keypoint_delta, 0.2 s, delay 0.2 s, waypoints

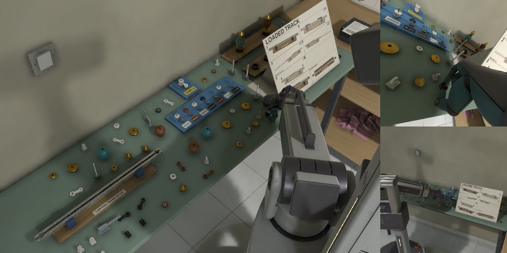R 304 1177 1111, 0 100 -1, -24 1 97, 3, tips 17 31 103, 18 65 104, 7 34 80, -8 30 72, -17 31 64. Base. Camera 1203, 0 74 67, 100 0 0

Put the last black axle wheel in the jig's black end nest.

R460470530499500504501500496t500501500i500498500m500500500r500501500l501501501 B500500500
